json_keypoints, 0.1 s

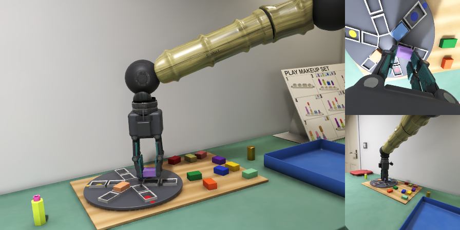R 836 51 70, -1 0 -100, -65 -76 1, 35. Camera 142 492 371, 78 -59 -20, -61 -79 -5
{"arm": {"points": [837.1, 50.6, 190.2, 853.4, 72.0, 70.1, 817.9, 30.0, 70.4]}}

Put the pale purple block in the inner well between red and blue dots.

{"arm": {"points": [836.8, 50.9, 188.1, 850.0, 68.5, 68.0, 820.7, 33.9, 68.3]}}
